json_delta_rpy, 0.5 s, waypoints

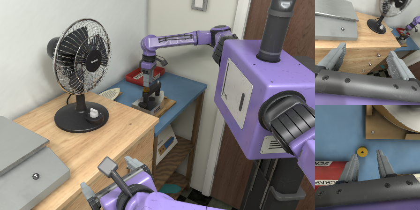R 322 -613 68, 1 0 -100, 46 89 0, 42. L 511 301 321, 35 -87 -36, -87 -44 22, 94. Base. Camera 495 757 775, -14 -84 -52, -99 13 5

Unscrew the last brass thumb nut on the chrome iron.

{"right": {"position": {"x": 22.5, "y": 139.9, "z": 108.2}, "rotation": {"roll": 0.2, "pitch": 0.2, "yaw": -38.6}, "grip": 0.48}, "left": {"position": {"x": 0.2, "y": 0.5, "z": -0.2}}, "base": {"forward": -0.2, "left": 0.0, "turn_left": 0.0}}
